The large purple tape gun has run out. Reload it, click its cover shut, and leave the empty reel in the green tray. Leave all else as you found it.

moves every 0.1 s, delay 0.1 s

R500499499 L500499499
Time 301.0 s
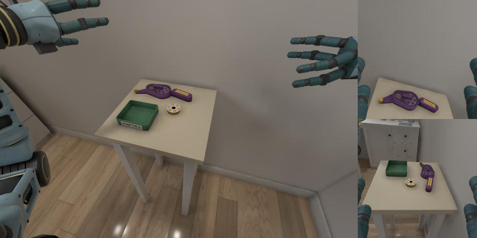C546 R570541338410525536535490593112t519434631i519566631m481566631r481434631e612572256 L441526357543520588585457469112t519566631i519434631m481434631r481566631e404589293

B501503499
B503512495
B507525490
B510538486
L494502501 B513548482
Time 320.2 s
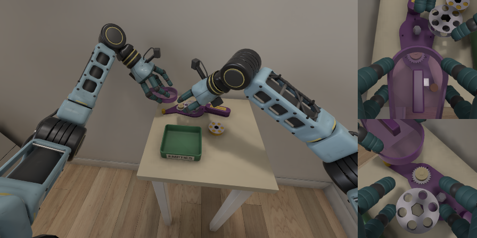C546 R508583350458577548575499566047t519468631i519532631m481533631r481467632e586570281 L486582366564576492488500401051t519533631i519467631m481462631r481538631e425577308

R479503441499505500500r500506499
R483503452499504500500
R488502465499503500500
R494501480m500494499r500506498
Rm500493499
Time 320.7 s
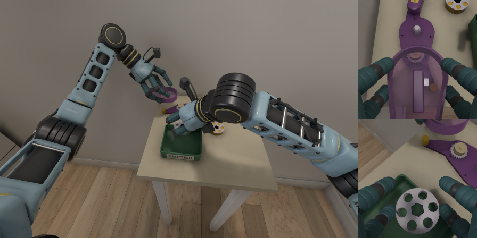C546 R500584330462577551580499561047t519468631i519532631m481533631r481467631e588572279 L486582366564576492488500401051t519533631i519467631m481462631r481538631e425577308

Rr500507498
R500500499r500507499
hold
R500501499
R500506497500500501500m500492499
R499512496
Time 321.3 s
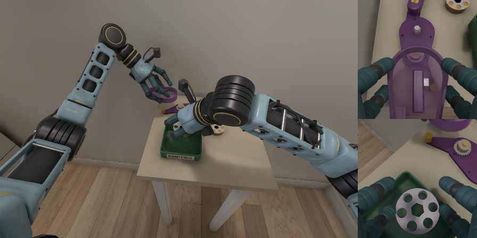C546 R499585329462577551580499561047t519468631i519532631m481533631r481467631e587572279 L486582366564576492488500401051t519533631i519467631m481462631r481538631e425577308

R499518497r500508500
R500520498e503507495
R500520498
R501517498t500494500i500506500m500498500r500502500
R500512498t500493500i500507500m500499500r500501500
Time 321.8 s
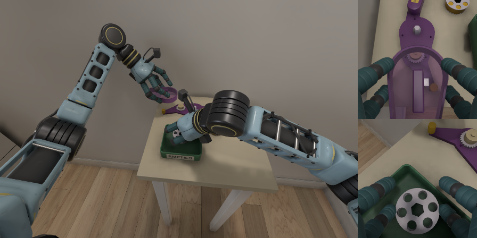C546 R499592328461577551580500560047t519468631i519532631m481533631r481467631e589576277 L486582366564576492488500401051t519533631i519467631m481462631r481538631e425577308

Rm500501500r500500499
R500501499r500499500
Rm500502500r500498500
Rr500498500
Rm500503500r500497500
Rm500503500r500497500
Rm500503500
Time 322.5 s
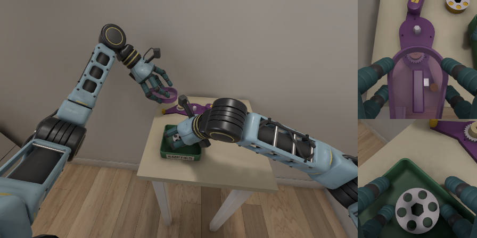C546 R499595328461577551580500561061t519461631i519538631m481536631r481464631e589577277 L486582366564577492488500401051t519533631i519467631m481462631r481538631e425577308

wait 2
R501492499
R501483499
R501471500500499500500
R504466501500497500500m500501500r500499500
R514473505500492500500
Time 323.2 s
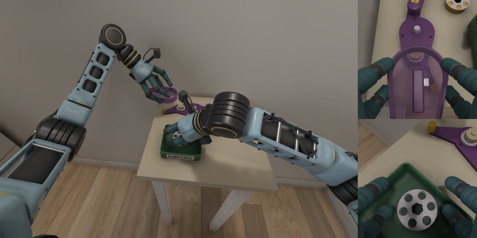C546 R499590328461577551579500561061t519461631i519538631m481538631r481462631e589575278 L486582366564577492488500401051t519533631i519467631m481462631r481538631e425577308

R526485508500486500500t500499500i500501500m500501500
R535496511500481500500r500499500
R538500513500479501500i500502500m500501500r500499500
R538502513500478501500i500501500
R537503513500478501500t500499500i500501500m500501500r500498500
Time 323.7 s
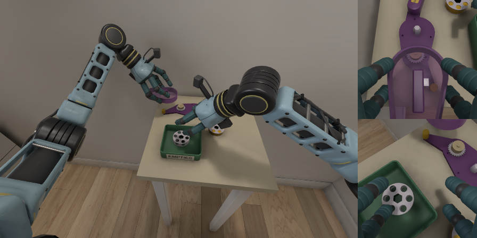C546 R509584331452577541565500576062t519461631i519539631m481539631r481461631e596573273 L486582366564576492488500401051t519533631i519467631m481462631r481538631e425577308

R537504513501478500500i500501500m500501500
R536504513501479500500r500499500
R531503511501482500500m500501500
R523502508500486500500
R512501503
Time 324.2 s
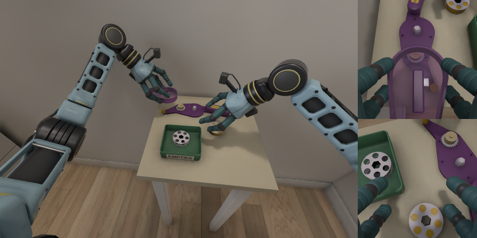C546 R525585337440576524538500593064t519460631i519540631m481540631r481460631e602574268 L486582366564577492488500401051t519533631i519467631m481462631r481538631e425577308

R505500501
hold
hold
hold
R500506499
R500512498501500499500
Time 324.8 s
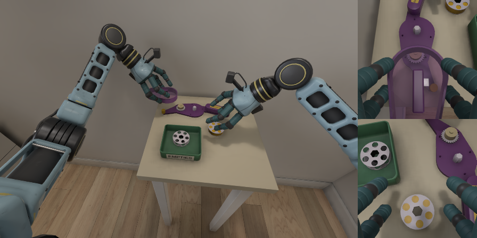C546 R528586338439576520531501595064t519460631i519540631m481540631r481460631e602574268 L486582366564577492488500401051t519533631i519467631m481462631r481538631e425577308

R501520498e503505495
R501523498
R501522499
R500517499
R500511499
